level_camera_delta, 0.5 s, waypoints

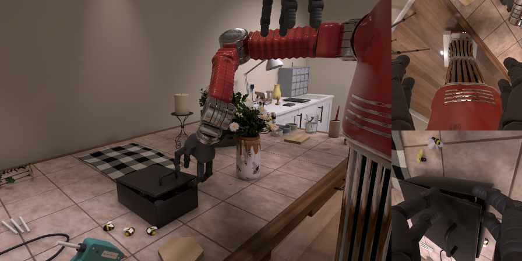R -30 341 760, -35 87 35, 61 50 -61, 45, tips 18 -30 147, 18 30 147, -18 30 147, -18 -30 146. L 156 -53 483, 0 100 0, 0 0 100, 126, tips 18 74 147, 18 -74 147, -18 -74 147, -18 74 147. Camera 448, -1 26 97, 100 2 0

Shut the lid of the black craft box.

R519512481500500500501t500500500i500500500m500500500r500500500 L500500500
